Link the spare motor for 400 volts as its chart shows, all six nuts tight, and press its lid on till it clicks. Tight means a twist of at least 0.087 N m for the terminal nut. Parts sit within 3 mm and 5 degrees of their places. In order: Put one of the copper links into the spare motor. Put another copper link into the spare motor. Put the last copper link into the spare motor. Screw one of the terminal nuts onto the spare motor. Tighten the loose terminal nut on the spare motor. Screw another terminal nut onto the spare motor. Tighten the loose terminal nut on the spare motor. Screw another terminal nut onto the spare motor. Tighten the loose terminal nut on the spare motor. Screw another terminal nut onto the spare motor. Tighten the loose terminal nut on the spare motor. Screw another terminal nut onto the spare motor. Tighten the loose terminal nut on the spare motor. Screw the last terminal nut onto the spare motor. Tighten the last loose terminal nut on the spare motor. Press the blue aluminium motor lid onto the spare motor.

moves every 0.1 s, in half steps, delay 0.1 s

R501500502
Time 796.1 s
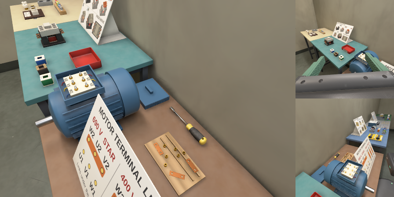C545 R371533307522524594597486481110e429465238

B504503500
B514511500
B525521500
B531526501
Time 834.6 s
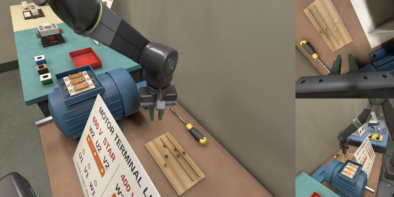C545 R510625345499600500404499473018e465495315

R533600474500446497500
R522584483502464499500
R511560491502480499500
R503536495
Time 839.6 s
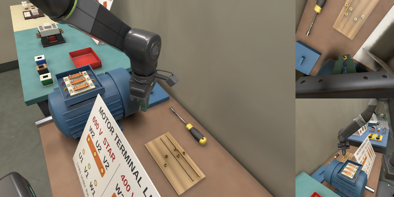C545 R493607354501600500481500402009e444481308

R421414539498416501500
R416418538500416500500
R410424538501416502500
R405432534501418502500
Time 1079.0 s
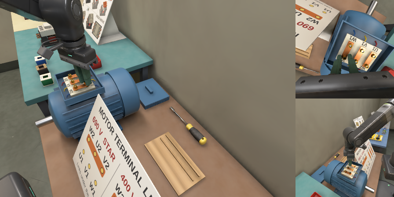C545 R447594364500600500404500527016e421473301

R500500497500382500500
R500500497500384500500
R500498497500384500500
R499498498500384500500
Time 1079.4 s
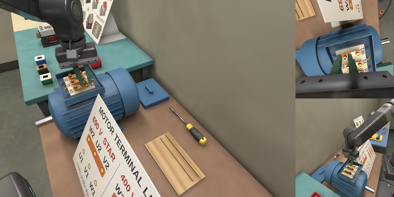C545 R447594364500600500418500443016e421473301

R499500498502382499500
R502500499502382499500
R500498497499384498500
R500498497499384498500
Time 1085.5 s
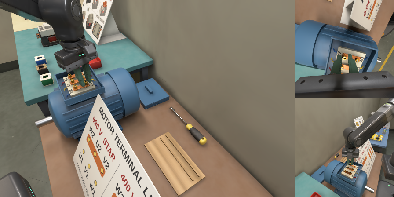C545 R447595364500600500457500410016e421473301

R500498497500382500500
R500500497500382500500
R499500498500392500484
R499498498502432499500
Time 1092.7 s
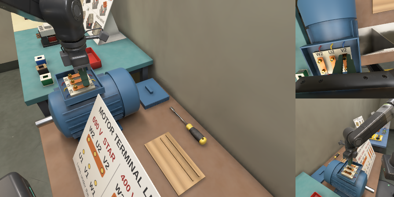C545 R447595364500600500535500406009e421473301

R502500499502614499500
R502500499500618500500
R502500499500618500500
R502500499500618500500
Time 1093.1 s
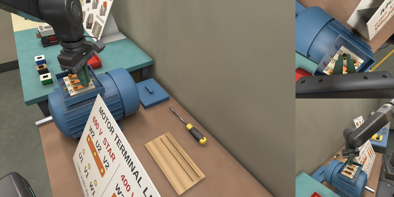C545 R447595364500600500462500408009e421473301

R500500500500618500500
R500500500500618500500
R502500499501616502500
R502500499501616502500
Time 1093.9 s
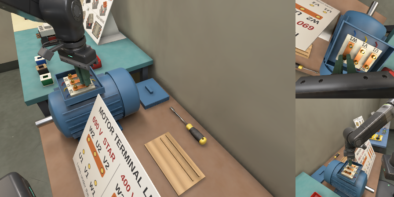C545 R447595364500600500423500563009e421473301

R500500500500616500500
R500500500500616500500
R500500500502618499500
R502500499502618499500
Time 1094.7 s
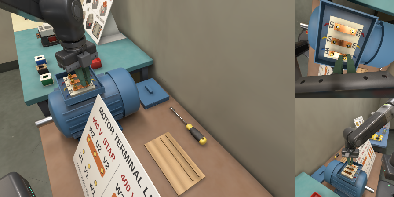C545 R447595364500600499576501564009e421473302

R500500500502616499500
R502500499501608502510
R502500499501568502507
R502500499500526500500
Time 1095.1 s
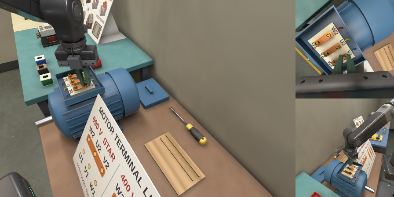C545 R447595364499600500600501498017e421473301

R502500499500504500500
R500498497502492499500
R499498498502452499500
R498498497500408500500
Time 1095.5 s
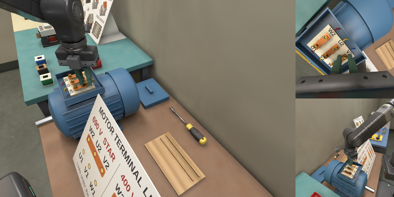C545 R447595364500600500599500510016e421473301

R499500498500386500500
R500498497500384500500
R500498497500384500500
R500498497500382500500
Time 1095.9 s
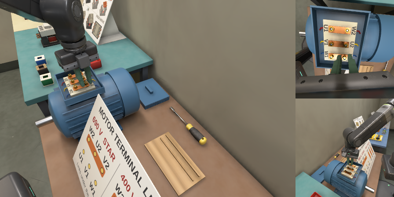C545 R447595364500600500558501582016e421473301

R500500497502382499500
R500500497502384499500
R499498498500384500500
R499498498500382500500
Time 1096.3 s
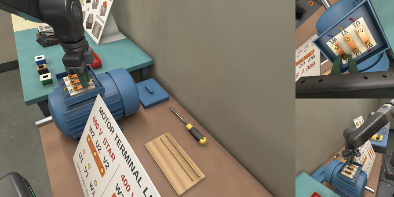C545 R447595364500600500474500597016e421473301

R500500497500382500500
R500500497500384500500
R500498497499384498500
R502498499499382498500
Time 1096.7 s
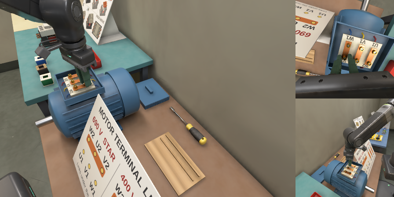C545 R447595364500600500409500542016e421473301

R499498498500382500500
R499500498500384500500
R500498497500384500500
R500498497500382500500
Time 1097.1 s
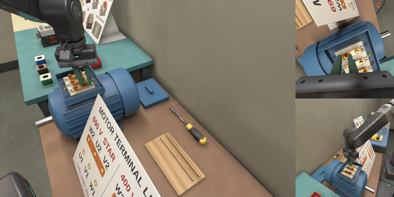C545 R447595364500600500409500458016e421473301

R502498499500382500500
R500500497500384500500
R500500497500384500500
R499498498502384499500
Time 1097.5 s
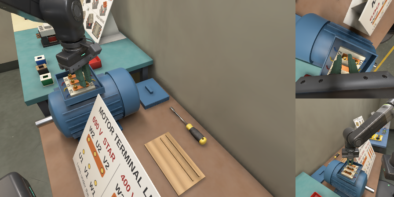C545 R447595364500600500474500403016e421473301

R499498498502382499500
R500498497500390500484
R500500497500432500500
R502500499500476500500
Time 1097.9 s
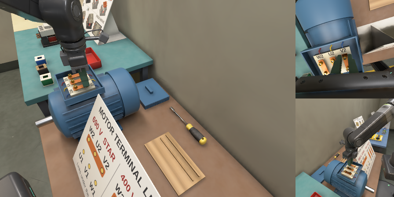C545 R447595364500600500545500411010e421473301

hold
hold
hold
R499498498500546500500
R499498498501592502500
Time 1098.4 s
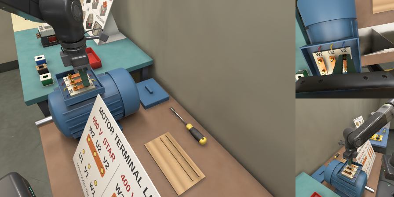C545 R447595364500600500543500410009e421473301

R500498500501610502500
R500498500500610500500
R500498500500610500500
R500498500500612500500
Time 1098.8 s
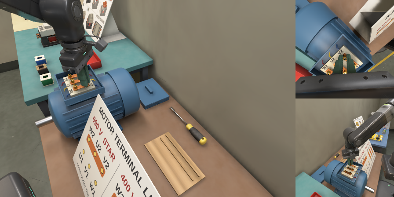C545 R447595364500600500474500403009e421473301

R500498500500612500500
R500498500500612500500
R500498500500612500500
R500500500500610500500
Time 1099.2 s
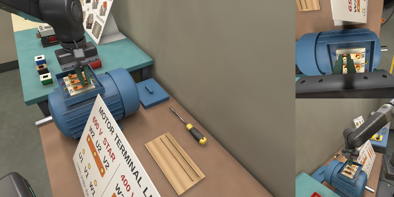C545 R447595364500600500407500464009e421473302

R500498500502610499500
R500498500502612499500
R500498500501612502500
R500498500501610502500
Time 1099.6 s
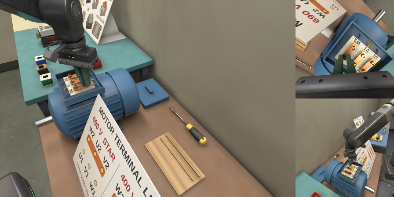C545 R447595364500600500410501544009e421473302

R502500499500610500500
R502500499500612500500
R502500499500612500500
R502500499502612499500
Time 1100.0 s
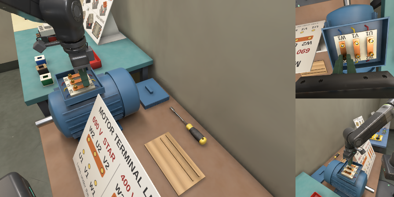C545 R447595364500600499472500596009e421473302

R502500499500612500500
R502500499500610500500
R502500499500610500500
R502500499500608500500
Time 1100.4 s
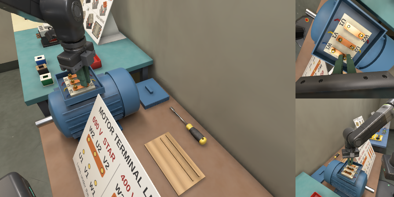C545 R447595364500600499552501585009e421473302

R502498499500596500500
R502498499500580500500
R502498499502566499500
R502498499502556499500
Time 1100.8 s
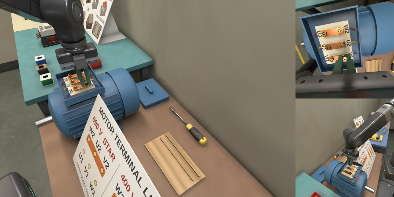C545 R447595364499600500594501535009e421473301

R502498499500548500500
R502498499500538500500
R502498499500522500500
hold
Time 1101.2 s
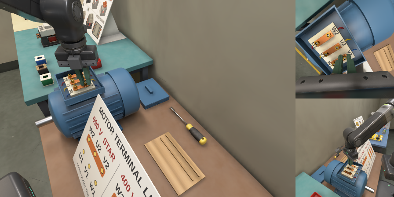C545 R447595364500600500600500504010e421473302

hold
R500500497500500500510
R500500497500500500506
hold
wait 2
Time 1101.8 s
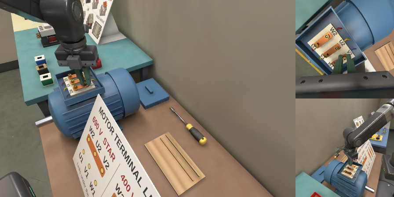C545 R447595364499600500600501503016e421473302

hold
R500496500
R501480502500498500500
R505462509502492499508
R519440528502470499500
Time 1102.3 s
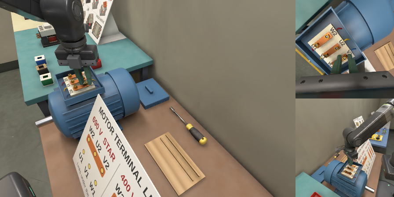C545 R447593364500600500600500504016e421472300

R535428548500444500520
R553438565500426500500
R566460571500416500500
R569482568500412500500
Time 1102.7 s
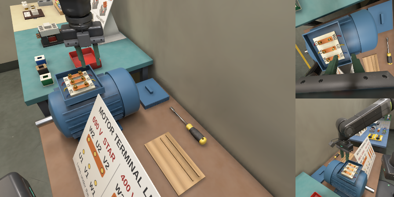C545 R456580376500600500589500546036e425475304

R568500561500410500500
R565512553500410500500
R559522550502412499500
R556530545502412499500
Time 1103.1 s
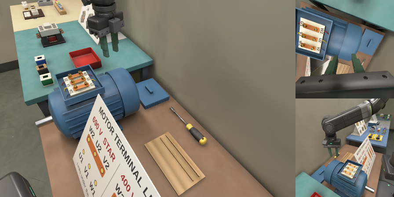C545 R470580390499600499541501591036e432483317

R552534540502410499500
R550540537502410499500
R547544534502410499500
R545548531502412499500
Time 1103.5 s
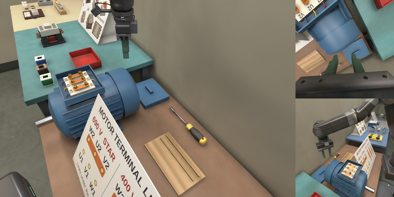C545 R481589399500600500476500597036e439493327

R542550531500412500500
R541554529500410500500
R539560528502410499500
R535564526502412499500
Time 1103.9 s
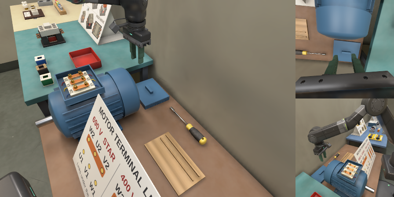C545 R490600406500600499421500561036e446504336

R533568525502412499500
R531576524502410499500
R530582522502412499500
R527590522502416499500
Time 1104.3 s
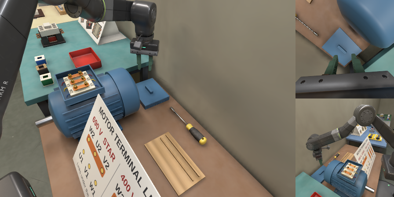C545 R497617412500600500400500500036e451518344

R523592520502424499500
R514580512500444500500
R508560507500466500500
R504538502502484499500
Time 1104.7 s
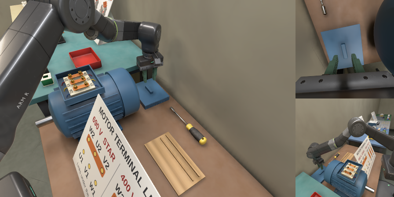C545 R502635416500600499412499453036e455532350

R502522499
R500508497
hold
hold
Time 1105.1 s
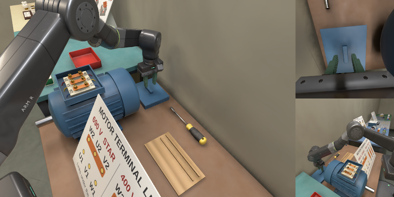C545 R502639416500600500414500449036e455534350

hold
R499508498
R499518498
R498524497
R499522496
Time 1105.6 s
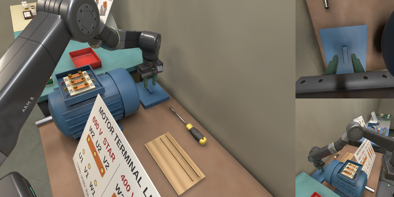C545 R502642416500600500414500449036e456536351

R500522497
R500522497
R499520498
R499514498
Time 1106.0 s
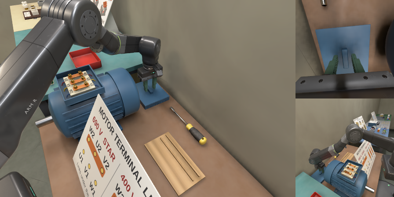C545 R502648416500600500414500449036e456539352

hold
R500500497
R500498497500500500464
hold
hold
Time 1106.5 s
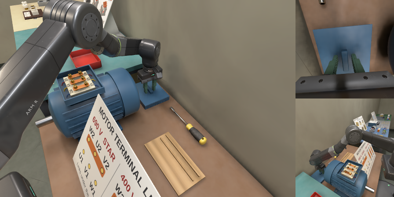C545 R502649416500600500414500449036e456540352

hold
hold
hold
R500496497
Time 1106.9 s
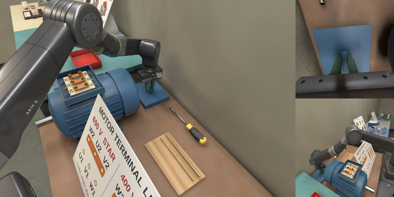C545 R502649416500600500414500449016e456540352

R500486497
R499474498
R500470500
R499474498
R500486497
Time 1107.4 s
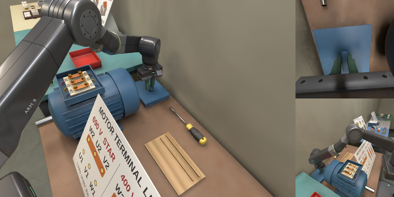C545 R502645416500600500414500449016e456537352

hold
hold
hold
R500486497
R500476497
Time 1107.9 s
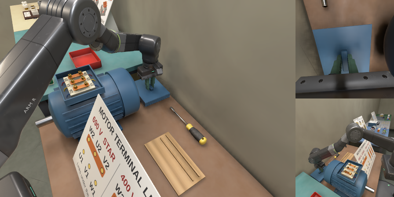C545 R502644416500600500414500449016e456537351

R499472498
R499470498
R499452498
R500430497
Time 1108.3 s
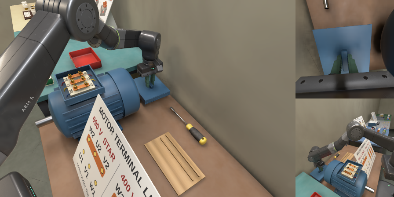C545 R502639416500600500414500449016e455532350

R500416497
R500416497
R500418497
R500414497
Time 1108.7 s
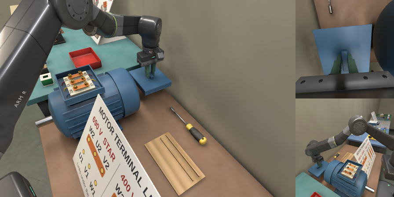C545 R502622416500600500414500449016e453523346

R502402496
R499392493
R493384488
R484382480
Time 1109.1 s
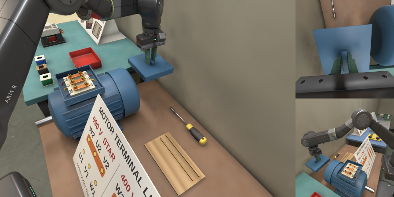C545 R502601415500600500414500449016e451513341

R462392464500498500500
R441408447500494500500
R422428436
R413446431
